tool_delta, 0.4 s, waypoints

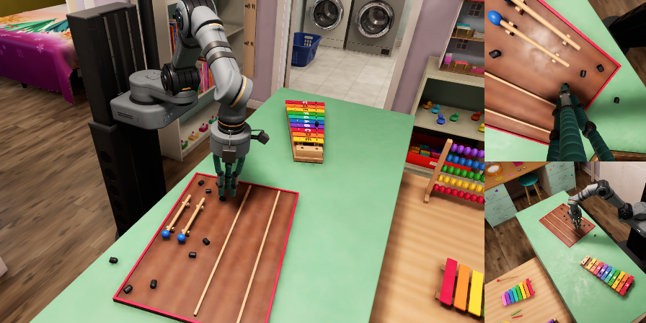R -31 616 732, -5 100 3, -86 -6 51, 21. Base. Camera 665, 1 58 81, 100 -2 0

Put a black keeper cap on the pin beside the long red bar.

R506496518 B500500500
